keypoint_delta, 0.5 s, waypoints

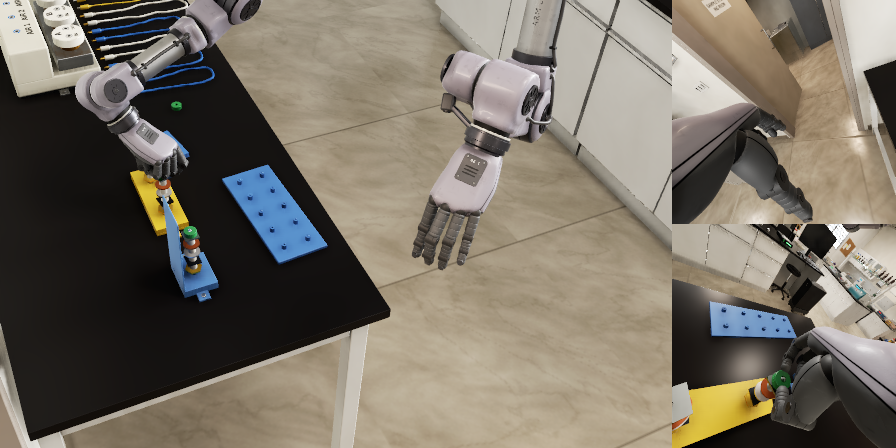R -295 1158 1298, -1 100 -1, 97 0 -26, 10, tips 16 28 107, 22 62 109, 5 43 71, -11 40 63, -27 38 57. L 205 865 874, 0 100 0, 55 0 84, 96, tips 15 12 123, 26 -105 124, 5 -106 125, -16 -106 122, -40 -102 103. Base. Camera 1285, 4 70 71, 100 -5 0

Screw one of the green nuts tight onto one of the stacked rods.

R498501499517499512480499493t500506498i499494498m500500495r500501495l500500497 L500500500 B500500500
